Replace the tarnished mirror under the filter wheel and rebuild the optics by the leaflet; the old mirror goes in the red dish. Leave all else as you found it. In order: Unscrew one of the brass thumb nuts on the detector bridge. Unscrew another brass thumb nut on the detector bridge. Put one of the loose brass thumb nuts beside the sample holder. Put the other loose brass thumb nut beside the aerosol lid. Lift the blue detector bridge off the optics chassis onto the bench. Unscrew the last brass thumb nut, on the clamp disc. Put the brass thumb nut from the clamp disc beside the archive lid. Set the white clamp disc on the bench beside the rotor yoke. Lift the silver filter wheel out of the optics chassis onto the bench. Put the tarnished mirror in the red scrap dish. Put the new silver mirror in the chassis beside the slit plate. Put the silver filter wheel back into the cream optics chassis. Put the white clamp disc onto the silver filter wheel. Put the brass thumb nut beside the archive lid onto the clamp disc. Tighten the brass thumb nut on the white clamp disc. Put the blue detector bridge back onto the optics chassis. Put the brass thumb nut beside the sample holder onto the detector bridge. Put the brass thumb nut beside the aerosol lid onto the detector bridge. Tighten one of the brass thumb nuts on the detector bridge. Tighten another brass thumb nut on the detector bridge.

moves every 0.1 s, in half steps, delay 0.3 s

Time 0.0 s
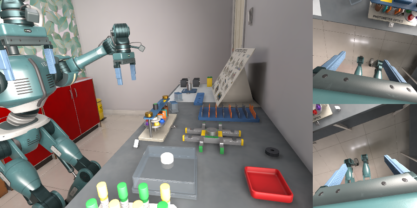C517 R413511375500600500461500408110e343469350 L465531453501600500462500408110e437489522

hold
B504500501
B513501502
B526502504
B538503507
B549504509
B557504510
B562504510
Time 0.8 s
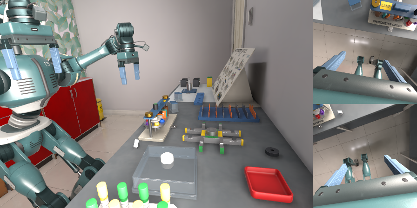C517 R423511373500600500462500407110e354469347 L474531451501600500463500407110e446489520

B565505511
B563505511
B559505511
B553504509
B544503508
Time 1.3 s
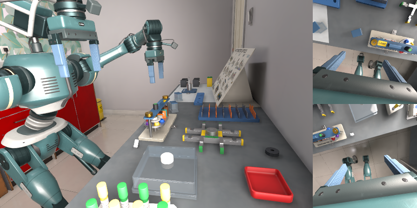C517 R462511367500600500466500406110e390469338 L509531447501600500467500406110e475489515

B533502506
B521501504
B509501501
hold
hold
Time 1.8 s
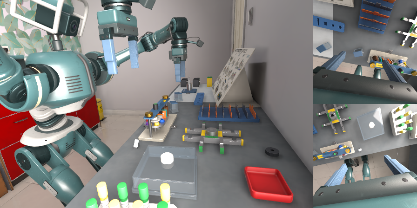C517 R482511364500600500469500405110e414469333 L527531445500600500469500405110e494489512

hold
hold
hold
hold
R502506505500524500460 L489506496500512500460
R503514508500552500460 L474516490499524502460
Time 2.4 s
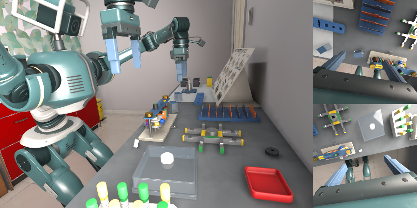C517 R482511364500600500468500405110e414469333 L527531445501600500469500405110e494489512

R506520513500578500460e499486513 L455528484499542502460
R507524516500594500460e499480519 L442534479500556500460
R506524517500602500460e501482518 L434538477500562500460
R506524517500606500460e508496507 L435538478500562500460
R506524517500604500464e509500504 L451530482500548500465
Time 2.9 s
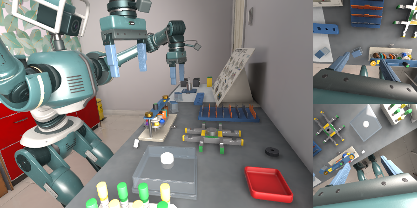C517 R483515366500600500426500433081e414466336 L518536442500600500443500418080e495491513

R507526516500602500500e512504503 L467518487500532500500
R506526517500604500500e510500506 L481508493499516502500
R506526517500604500500e511502504 L494504498
R506526517500604500500e510500506
R507526516500604500500e511502504
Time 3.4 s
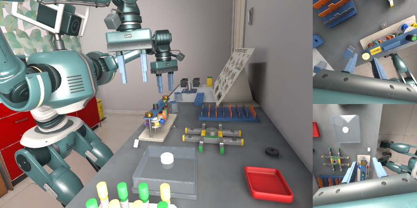C517 R485522371500600499405500532036e417465338 L507543438500600500416500445036e496493512

R507524516501604498500e511500509
R506524517501604498500e512502507
R506524517500604500500e516506504
R508526516500604500500e517504507
R508526516500604500500e516504509
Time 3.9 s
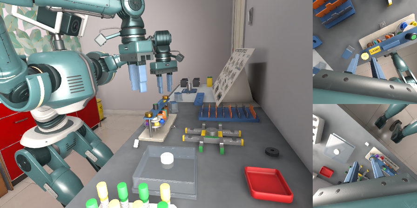C517 R486528375500600500462500593036e420466340 L507543438500600500417500445036e496494512

R506524517500604500500e513502510
R507524516500604500500e516506504
R507526516500604500500e515500510
R506526517500604500500e516504509
R506524517500604500500e516504509
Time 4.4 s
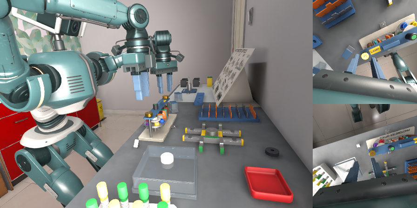C517 R488536380500600500562500579036e425467342 L507543438500600500417500445036e496494512

R506526517500604500500e517508507
R507526516500602500500e514502512
R506520513500588500500e515506506
R504514510500566500500e511504504
R502508505500538500500
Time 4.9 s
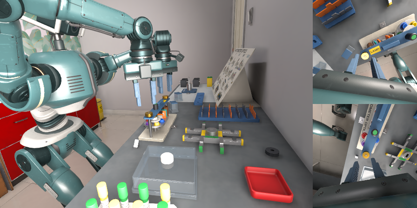C517 R490543385500600499600500498036e429468344 L507543438500600500417500445036e496494512

R501504503
hold
hold
R500508500503506499500 L498506499500490500500
R499516502503510499500 L498514499500478500500
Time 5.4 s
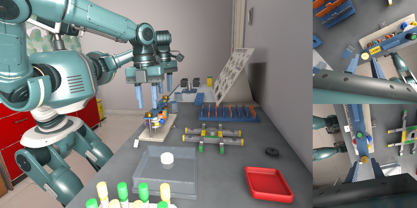C517 R491544386500600499597500474036e431468345 L507543438500600500417500445036e496494512

R499524502500510500500 L498520499500478500500
R499528502500506500500 L500522500500486500500
R500526500500504500500 L500522500
R500518500 L500520500
R500508500 L499512502
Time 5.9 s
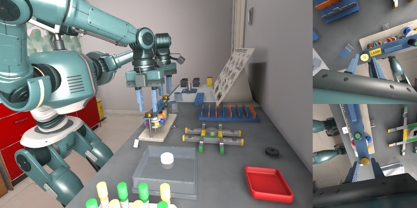C517 R491549386500600500595500468036e432469345 L506547438500600500425500434036e496495512

hold
R500500500
R500500500500500500464 L501500498500500500464
hold
hold
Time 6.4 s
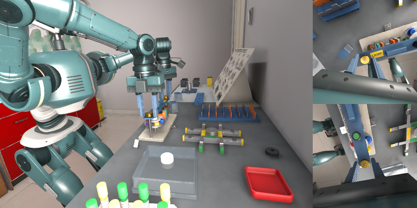C517 R490551386500600500595500468036e433470345 L506550438500600500425500434036e497496513

hold
hold
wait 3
R500500500500456500500 L498500499500454500500
R500500500500414500500 L498500499500408500500e495482496
R500500500500396500500 L498500499500390500500
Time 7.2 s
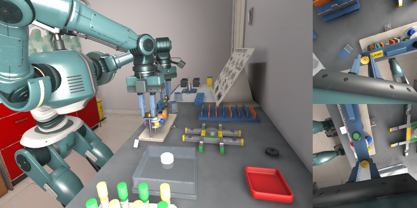C517 R490551386500600500595500467023e433470345 L507550438500600500425500434024e497496512

R500500500500394500500 L498500499502390501500
R500500500500396500500 L498500499502390501500
R500500500500396500500e503520486 L498500499502388501500e493480497
R500500500501396498500 L498500499502390501500
R500500500501394498500 L498500499502388501500
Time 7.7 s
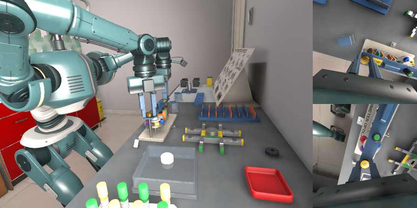C517 R490551386500600500585500553023e434477340 L507550438500600500509500400024e495492512

R500500500501396498500 L498500499502390501500e493478495
R500500500501396498500 L498500499502390501500
R500500500501394498500 L498500499502388501500
R500500500500396500500e503516493 L498500499502390501500
R500498500500394500500 L498500499502388501500e490476492
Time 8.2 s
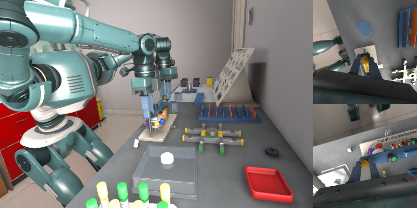C517 R490551386500600500506500600023e435483337 L507550438500600499589499455024e494487512

R500498500500394500500 L498500499502388501500
R500498500500396500500 L499500497502390501500
R500498500501396498500e502514494 L499500497500390500500e487474490
R500498500501396498500 L499500497500390500500
R500498500500396500500 L501500498500390500500
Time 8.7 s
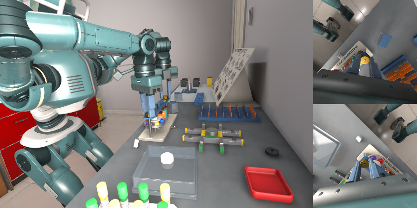C517 R490551386500600500421500562023e436488335 L506550438500600500585500553024e491482510

R500498500500396500500 L500500500500390500500
R500498500500394500500e501512496 L500500500500388500500e484468485
R500498500500394500500 L500500500502388501500
R500498500500394500500 L500500500502388501500
R500498500501394498500 L500500500502388501500e492490493
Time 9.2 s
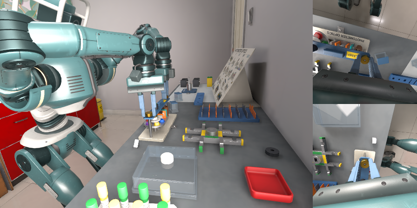C517 R490551386500600500404500472023e437492333 L506550438500600500501500600024e488474508

R500498500501394498500e501510498 L500500500502388501500e501500498
R500498500500396500500 L500500500502390501500e499500497
R500498500500396500500 L500500500502398501500
R500498500501394498500 L500500500502434501500
R500498500501402498510e503508499 L500500500502474501510
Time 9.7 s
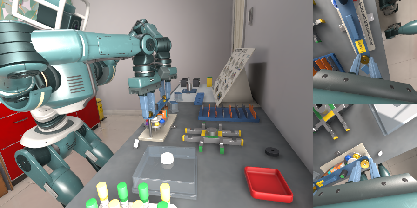C517 R490551386500600500469500405023e438496333 L507550438500600499415501553024e485471506

R500498500500438500509 L500500500502496501509
R500500500500478500500
L500500500500500500500
R500502500500508500500 L498498499500508500500
R500500500500544500500 L500498500500544500500
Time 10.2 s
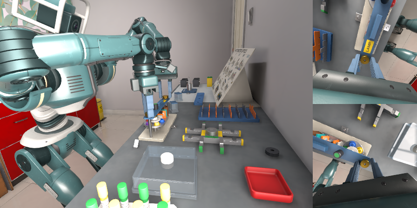C517 R490551386500600500534500406032e438498332 L507550438500600500403500525033e484469505

R500500500500584500500 L500500500499584502500
R500500500500606500500e497484503 L500502500499606502500
R500500500502610501500 L500502500498608499500
R500500500502610501500 L500500500498610499500
R500500500500608500500 L500500500500610500500
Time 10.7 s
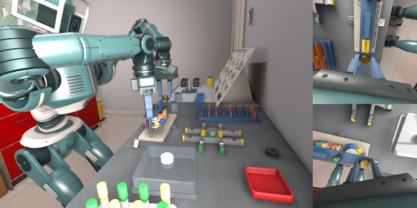C517 R490551386500600500484500401032e438496332 L506550438500600500428500570033e487473507

R500500500500610500500e498482506 L500500500500610500500
R500500500500610500500 L500500500500608500500
R500500500500608500500 L500500500500608500500
R500500500502610501500e498482506 L500500500499610502500e508518507
R500500500502610501500 L500500500497608501500
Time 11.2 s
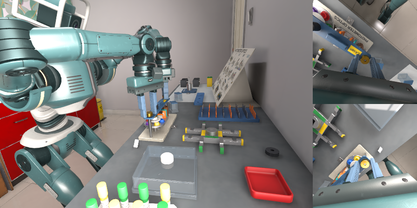C517 R490551386500600500412500452032e437492333 L506550438500600500511500599033e491481510

R500500500500608500500 L500500500498608499500
R499500502499608502500 L500500500500610500500
R499500502500608500500e496478509 L500500500500608500500
R500500500500610500500 L500500500498608499500e505516504
R500500500500610500500 L500500500500608500500
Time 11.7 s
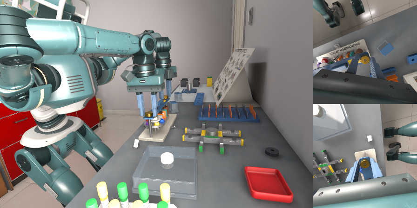C517 R490551386500600500412500548032e436488335 L506550438500600500589500545033e494487511

R501500498500608500500 L500500500500610500500
R500500500500608500500 L500500500499610502500
R500500500500610500500e496476511 L500500500499610502500e506514502
R500500500500610500500 L500500500500610500500
R500500500502608501500 L500500500498608499500
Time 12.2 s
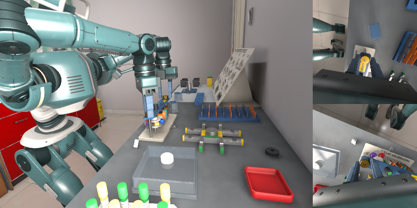C517 R490551386500600500493500600032e435483337 L506549438500600500586500449033e495492512

R500500500502608501500 L500502500500608500500
R500500500499608502500e494472519 L500502500500608500500e504508500
R500500500499610502500 L500500500500610500500
R500498500500610500500 L500498500500608500500
R500500500500610500500 L500500500499610502500
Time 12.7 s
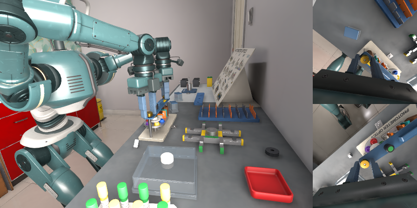C517 R490551386500600500586500551032e434477340 L506550438500600500492500400033e496496512

R500500500500608500500 L500500500499608502500
R500500500499600502500 L500502500500600500500e502508501
R500500500500564500500 L500500500500564500500
R500500500500524500500 L500500500500524500500
hold
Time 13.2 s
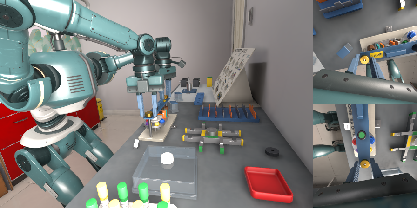C517 R491551386500600500593500464032e433470346 L506549438500600500418500443033e497499512

hold
R500500500500500500468 L500500500500500500467
hold
hold
hold
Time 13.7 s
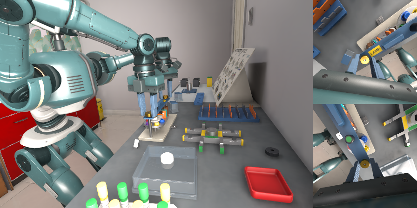C517 R490551386500600500585500447032e432469346 L506550438500600500408500460032e497499512

R500500500500492500500 L500500500500492500500
R500500500500454500500 L500500500500456500500
R500500500500414500500 L500500500500416500500
R500500500500394500500e504522480 L500500500500394500500
R500500500501392498500 L500500500501390498500
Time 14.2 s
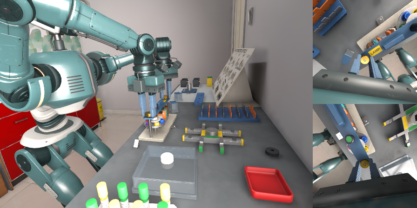C517 R490551386500600500587500451024e433470345 L506550438500600500410500455024e497499512

R500500500501390498500 L500500500501390498500e494480498
R500500500501390498500 L500500500502390501500
R500500500501390498500 L500500500502390501500
R500500500501392498500e503520486 L500500500502392501500
R500500500501392498500 L500500500503392499500
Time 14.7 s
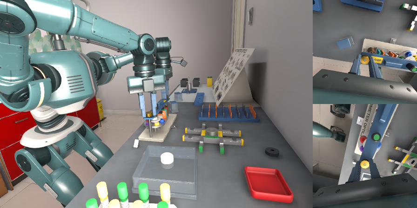C517 R490551386500600500585500553024e434477340 L506550438500600499495499400024e496495513

R500498500501390498500 L500500500503390499500e494480498
R500498500500390500500 L500500500502390501500
R500498500500390500500 L500500500502390501500
R500498500500392500500e504518491 L500500500500392500500e493478495
R500498500500390500500 L500500500500390500500
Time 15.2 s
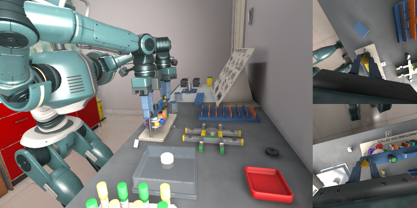C517 R490551386500600499501501600024e435483337 L506549438500600500582500442024e495491512

R500498500500392500500 L500500500500392500500
R500498500500392500500e502516494 L500500500500392500500
R500498500500390500500 L500500500502390501500e490476492
R502498501500390500500 L498500499502390501500
R500498500500390500500 L498500499500390500500
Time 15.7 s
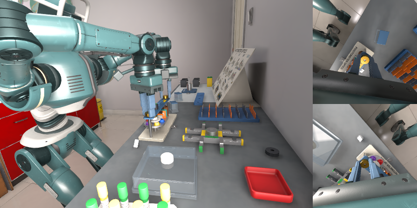C517 R490551386500600500417500555024e436488335 L507549438500600500593500537024e494487512

R500498500500390500500e502516494 L498500499500390500500
R500498500500390500500 L498500499500392500500
R502498501500390500500e503510497 L498500499502392501500e487474490
R502498501500390500500 L498500499502390501500
R500498500500392500500 L498500499502390501500
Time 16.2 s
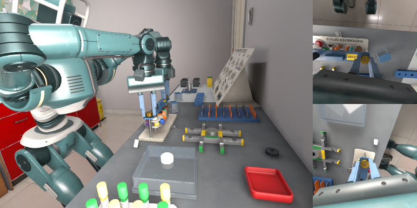C517 R490551386500600500405500469024e437493333 L507549438500600500528500596024e491481510

R500498500500392500500 L498500499502392501500
R500498500500390500500e501506498 L498500499502392501500
R500498500500390500500 L498500499502390501500e481468482
R500498500500398500510 L498500499502396501510
R500498500500436500509 L498500499502436501509
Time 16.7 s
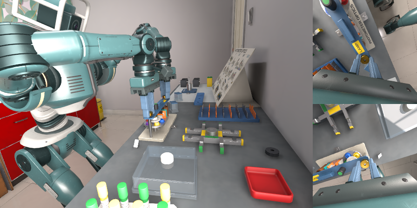C517 R490551386500600500485500401024e438497332 L507549438500600500427501568024e487474508

R500500500500474500500
L502498501500496500500
R500502500500508500500 L502498501500508500500
R500500500500546500500 L500500500500546500500
R500500500500586500500 L500500500500586500500
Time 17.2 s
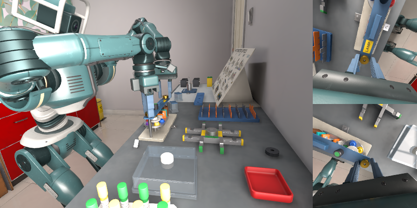C517 R491551386500600500534500406033e438498332 L506549438500600500403500525033e485470505

R499500502500604500500 L500500500499604502500
R499500502502608501500e497482503 L500500500499608502500
R500500500502610501500 L500502500498608499500
R501500498500610500500 L500500500498610499500
R500500500500608500500 L500500500500608500500
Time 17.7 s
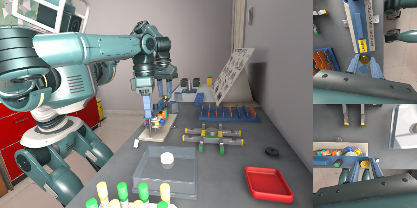C517 R490551386500600500464500407033e438496333 L506549438500600500444500583033e488476508

R500500500500610500500e496482505 L500500500500608500500e509520506
R500500500500610500500 L502500501498608499500
R500500500500610500500 L500500500500610500500
R500500500502608501500 L500500500500610500500
R500500500502608501500e496480505 L500500500500610500500e507518505
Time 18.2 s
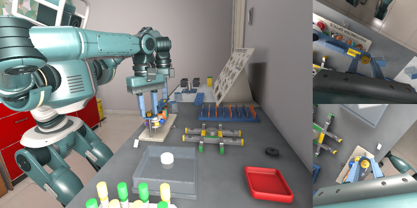C517 R491551386500600500404500471033e437492334 L506549438500600500529500596033e492482511

R500500500500610500500 L500500500499610502500
R500500500499610502500 L500500500499608502500
R500500500499610502500 L500502500498610499500
R500500500500608500500e494478509 L500500500498610499500e505514504
R499500502500610500500 L500500500500610500500
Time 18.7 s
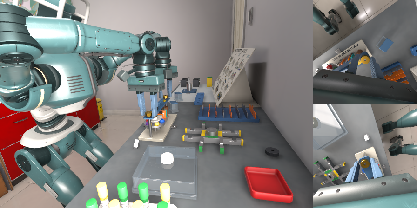C517 R490551386500600500431500572033e436487335 L506549438500600500599500516033e494488511

R500500500500610500500 L500500500500608500500
R500500500500608500500 L500502500500608500500
R500500500500608500500e496476511 L500500500500608500500e504512501
R500500500500610500500 L500500500499610502500
R500500500500610500500 L500500500499610502500
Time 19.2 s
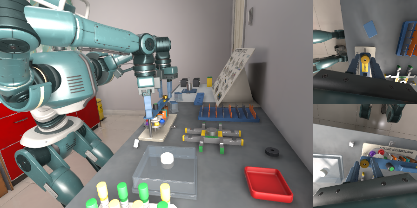C517 R491551386500600500514500599033e435482337 L507549438500600500574500433033e496493512

R500500500500610500500 L500500500500610500500
R500500500499610502500e495472517 L500500500498610499500e502510501
R500500500502610501500 L500500500500610500500
R500500500500608500500 L500500500500608500500
R498500499499610502500 L500500500500610500500
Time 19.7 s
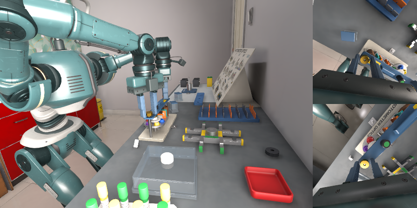C517 R491551386500600500595500532033e434476341 L506549438500600500472500404033e497497513

R500498500500602500500 L500500500500602500500
R500500500500564500500 L500500500500564500500
R500500500500522500500 L500500500500522500500
hold
R500500500500500500500 L500500500500500500500
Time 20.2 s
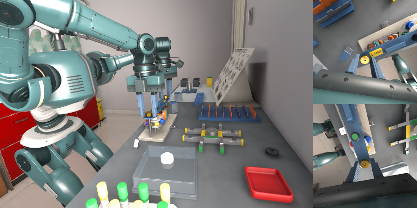C517 R490551386500600500587500450033e433470346 L506549438500600500410500457033e498500512

R500500500500500500467 L498500499500500500467
hold
R500500500 L500500500
hold
R500500500500492500500 L500500500500492500500e497492501
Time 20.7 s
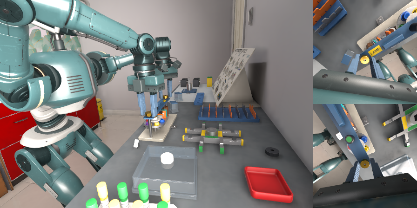C517 R491551386500600500584500446025e433470346 L506549438500600500408500461025e498500512

R500500500500454500500e500508494 L500500500500456500500e497488501
R500500500500414500500 L500500500500416500500
R500500500500396500500 L500500500500396500500
R500500500500392500500 L500500500500390500500e496484499
R500500500500392500500 L500500500500390500500
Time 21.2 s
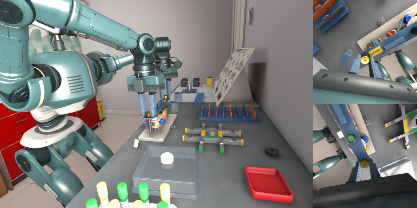C517 R490551386500600500594500467023e433471344 L506549438500600500419500442024e497499512

R500500500500392500500 L500500500500392500500
R500500500500392500500e503522486 L500500500500392500500
R500500500500390500500 L500500500500390500500
R500500500500390500500 L500500500502392501500e494480498
R502500501500390500500 L500500500502392501500
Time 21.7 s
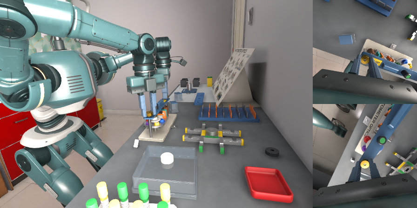C517 R490551386500600500573500569023e434479339 L506549438500600500515500401024e496495513

R502500501500390500500 L500500500502390501500
R502500501501390498500e502518490 L500500500502390501500
R502500501501392498500 L500500500502392501500
R502498501500390500500 L500500500502390501500e491476494
R502498501500390500500 L500500500502390501500
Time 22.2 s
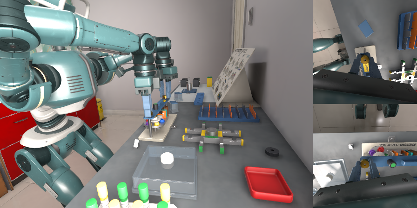C517 R490551386500600500491500600023e435485336 L507549438500600500587500450024e495491512

R502498501500392500500e503518493 L500500500502390501500
R502498501501392498500 L498500499500390500500
R502498501503390499500e500512494 L498500499500390500500
R502498501500390500500 L498500499500392500500
R502498501500390500500 L500500500500392500500e490476492
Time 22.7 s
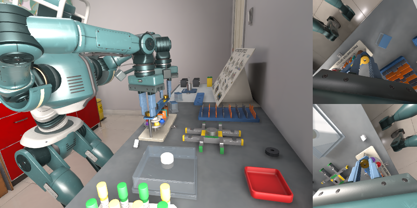C517 R490551386500600499411500546023e437490334 L507549438500600500588500547024e493485511

R502498501500392500500 L498500499502392501500
R502498501501392498500 L498500499502390501500
R500498500501390498500e501514496 L498500499502390501500
R500498500500390500500 L498500499502392501500e486472488
R500498500500390500500 L498500499502392501500
